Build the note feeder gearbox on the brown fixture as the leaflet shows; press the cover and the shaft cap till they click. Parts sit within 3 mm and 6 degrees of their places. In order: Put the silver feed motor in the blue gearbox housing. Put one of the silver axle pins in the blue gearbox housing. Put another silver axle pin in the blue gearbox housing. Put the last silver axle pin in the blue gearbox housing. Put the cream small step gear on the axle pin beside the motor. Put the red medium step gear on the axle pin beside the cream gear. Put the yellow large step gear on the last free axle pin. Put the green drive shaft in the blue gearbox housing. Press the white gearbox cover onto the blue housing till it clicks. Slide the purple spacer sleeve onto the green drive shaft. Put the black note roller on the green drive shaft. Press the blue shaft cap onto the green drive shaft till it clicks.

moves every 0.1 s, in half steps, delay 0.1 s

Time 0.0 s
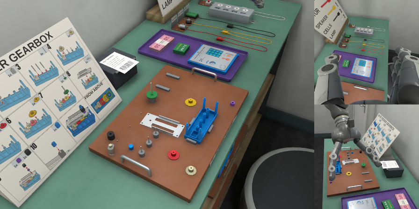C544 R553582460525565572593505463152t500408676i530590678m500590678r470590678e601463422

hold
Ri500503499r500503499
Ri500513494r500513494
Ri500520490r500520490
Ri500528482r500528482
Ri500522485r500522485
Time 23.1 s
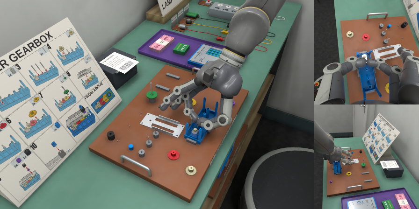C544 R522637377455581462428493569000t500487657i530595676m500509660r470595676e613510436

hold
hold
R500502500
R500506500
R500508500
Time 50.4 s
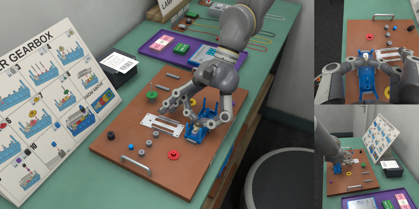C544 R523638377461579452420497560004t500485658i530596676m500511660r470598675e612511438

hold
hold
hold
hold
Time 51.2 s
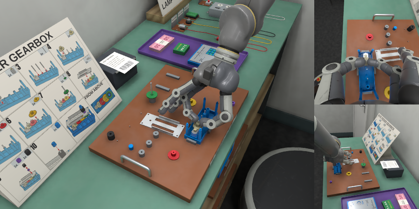C544 R523638377461579452420497560004t500485658i530596676m500512660r470598675e612511438

Rt500496500m500504500
Ri500508496m500505500r500507496
Ri500518490r500515491
Ri500520488r500516490
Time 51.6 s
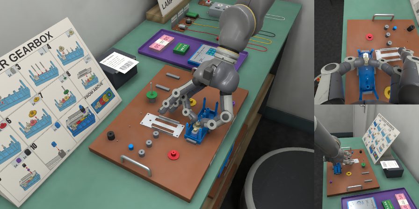C544 R523638377461579452420497560011t500482658i530599674m500515660r470601674e612511438

Ri500518488r500514490
R500484500i500513490r500511491
R497466497t500499500i500509493m500501500r500510492
R487456485500498500500r500508494
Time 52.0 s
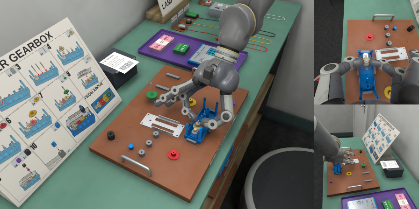C544 R523636377461579452420497560013t500481658i530620661m500517660r470618662e614509436

R475460472500494500500i500503498
R461480459501490502500
R452502449503488503500r500501499
R449528448503488503500
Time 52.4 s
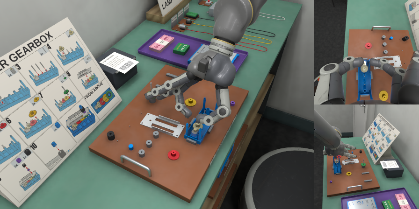C544 R516629370463579450417496555014t500480658i530624657m500518660r470623659e609510429

R454548449501488502500i500501499
R464548461501492502500r500502498
R473534472501494504500
R487516485
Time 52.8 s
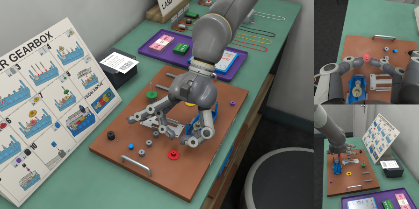C544 R507639360467579448412495548014t500480658i530623658m500518660r470623659e595518428

R497506497r500503497
hold
hold
R500508500
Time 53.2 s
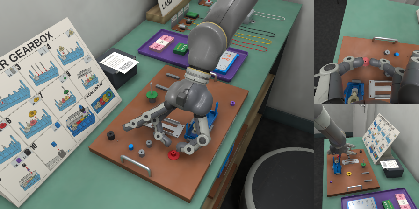C544 R506640359467579448412494547014t500480658i530623658m500518660r470623659e594519429

R501516502
R501518502
R500518500
R502516499
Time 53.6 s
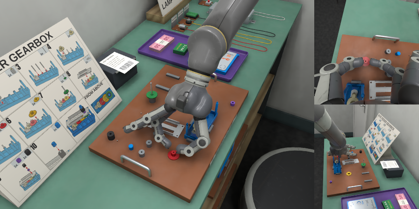C544 R506643359466579448412494547014t500480658i530623658m500518660r470623659e592521430

R502512499
hold
hold
hold
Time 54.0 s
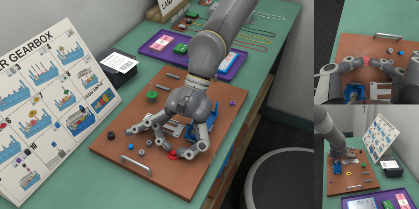C544 R506645359466579448412494547014t500480658i530623658m500518660r470623659e591522431

Rt500505500m500495500r500502498
hold
Rm500495500
Rt500504500m500495500
Rt500503500m500495500
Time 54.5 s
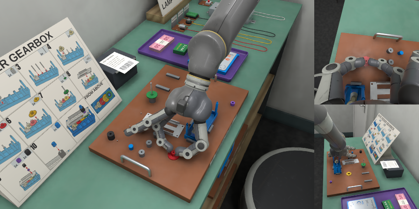C544 R506645359466579448412494548004t500485658i530623658m500512660r470622660e591522431

Rt500501500m500498500
Rt500500499i500500499m500497498r500502498
Rt500502498i500497503m500494496r500499501
R500494500i500492506r500494505
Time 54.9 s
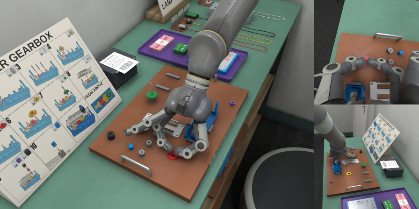C544 R506645359466579448412494548004t500485658i530621661m500512661r470621661e591522431

R500478500t500504498i500492507m500493496r500492506
R504460505i500492506r500491507
R512446511499502498500i500492505r500493505
R522438525499504498500i500492505m500494497r500493505
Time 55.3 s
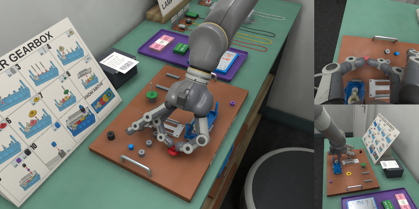C544 R507637360466579448413494548003t500485658i530611668m500511660r470612668e597517429

R535436540499508498500i500492505r500496503
R544446552498510499500i500492505r500497502
R550464558498510499500i500492504r500499500
R551486560499510496500
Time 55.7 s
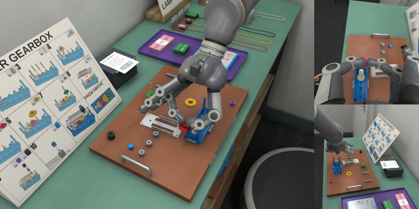C544 R516626371463579451416495555003t500485658i530602674m500511660r470606672e614507429

R550504558499510496500
R541518548497508497500i500496502
R526526532
R513524515499502498500
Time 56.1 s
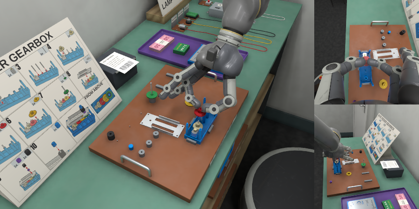C544 R525629381461579452420497560003t500485658i530596676m500511660r470602674e621506432

hold
hold
hold
hold
R501506502
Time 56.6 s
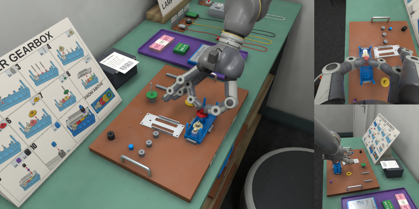C544 R526630382462579452420498560003t500485658i530595676m500511660r470602674e620506433

R501510502
R498510501
R500508500
R500506500
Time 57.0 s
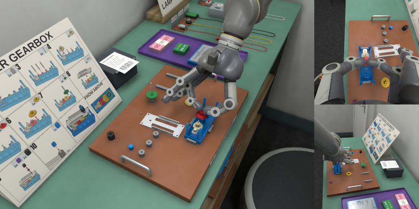C544 R526632382462579452420498560003t500485658i530595676m500511660r470602674e619507434

R500508500
R500510500
R502512499
R502512499
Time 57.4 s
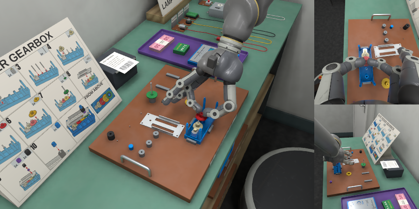C544 R526634382462579452420498560003t500485658i530595676m500511660r470602674e617508436

R500512500
R501510502
R501508502
hold
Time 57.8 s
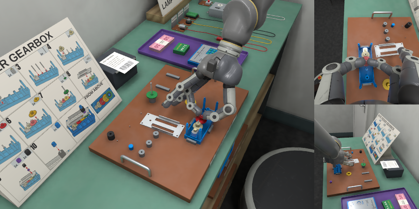C544 R526636382462579452420498560003t500485658i530595676m500511660r470602674e616510438

hold
hold
hold
Rt500502499m500497499r500503498
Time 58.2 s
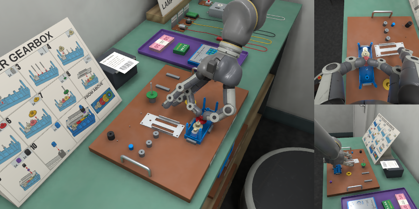C544 R526637382462579452420498560003t500485658i530595676m500511660r470602674e616510438

Rt500501500m500499500r500501500
Rt500498500m500502500
Rt500497500m500503500
Rt500495500m500505500
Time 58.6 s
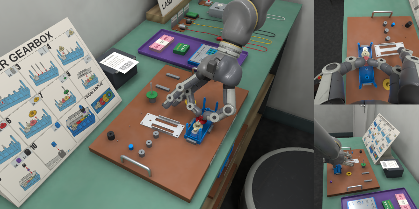C544 R526637382462579452420498560006t500484658i530595676m500512660r470602674e616510438

Rt500497500i500513493m500505500r500510493
Ri500517491r500512492
Ri500517490r500512492
R500490500i500515490r500513491
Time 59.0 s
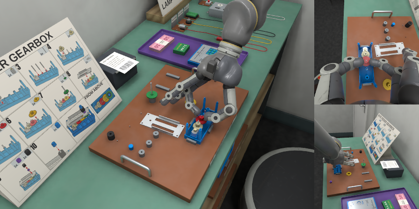C544 R526637382462579452420498560013t500481658i530610669m500517661r470612667e616510438

R501472502i500513489r500509492
R498464513t500499500
R494470531501500502500i500507494r500505496
R488478553501502502500r500507494
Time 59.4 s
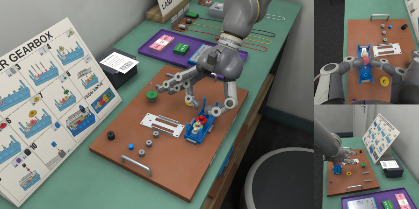C544 R525630386461579452420497560014t500480658i530623658m500517661r470617663e621506434

R484484575501502502500
R485494584501502502500
R484504582502502501500r500503497
R487520562502502501500
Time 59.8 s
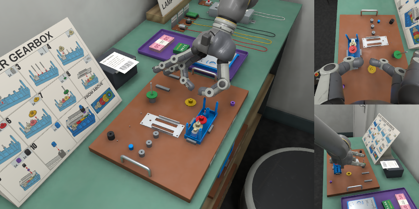C544 R522629403459579454421495562014t500480658i530625657m500517661r470623659e623507438

R492538538
R497548520r500503497
R500546506r500504496
R500532500
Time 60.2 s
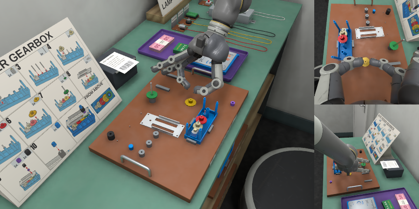C544 R521638408459579454422495562014t500480658i530625657m500517661r470622660e618512447

R500514500
hold
hold
hold
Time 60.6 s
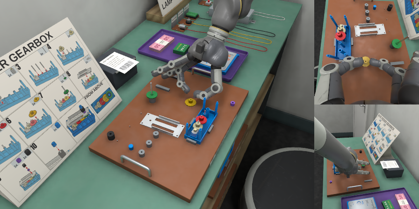C544 R521640409458579455422494562014t500480658i530625657m500517661r470622659e617513448

R500508500
R500516500
R500518500
R500518500
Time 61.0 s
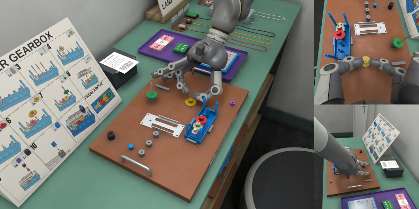C544 R521643409458579455422494562014t500480658i530625657m500517661r470622659e615515450

R500514500
R500512500
hold
hold
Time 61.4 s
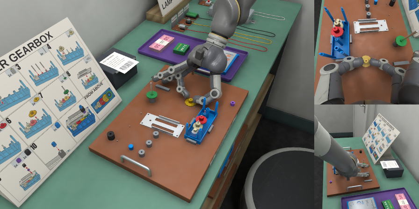C544 R521645408458579455422494562014t500480658i530625657m500517661r470622659e614517452

Rr500503498
Rr500504496
Rt500504500m500495500r500502498
Rt500505500
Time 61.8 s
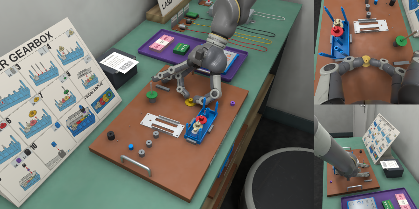C544 R521645408458579455422494562013t500480658i530625657m500517661r470625657e614517452

Rt500505500m500494500
Rt500504500m500494500
Rt500504500m500494500
Rt500499499m500499499
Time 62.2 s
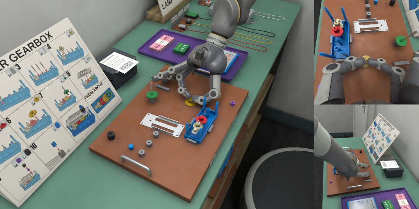C544 R521645408458579455422494562003t500485659i530625657m500511661r470624657e614517452

Rt500501498i500499501m500497497r500498501
Rt500503497i500495505m500494495r500493506
R500498500i500492507m500494497r500493506
R500486500i500492507m500495498r500492506
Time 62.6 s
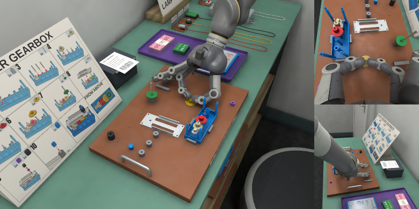C544 R521645409458579455422494562003t500484658i530621660m500511660r470620661e614517452

R500470500t500503499i500492506m500496498r500492506
R501452498t500502499m500497498r500492506
R501438496i500498501r500493505
R504440486i500498501
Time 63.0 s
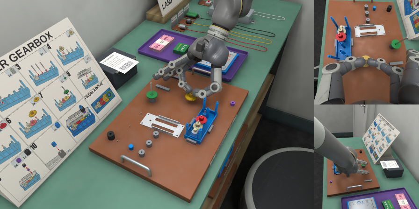C544 R521635408458579455422494562003t500484658i530613666m500511660r470611668e619510444

R511452472498502501500i500497502r500498501
R519464451498504499500i500496503m500496498r500499501
R527472434497504497500m500497499r500500499
R527490428497506497500i500498501r500501499
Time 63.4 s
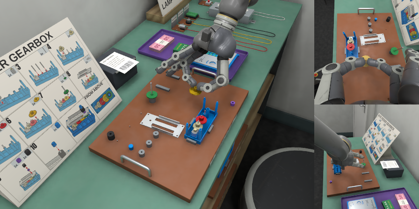C544 R525626398458579455424496564003t500484658i530610669m500511660r470609669e626504433

R525508436i500500499
R518518455498502499500i500501499
R509522474i500501499
R505516490
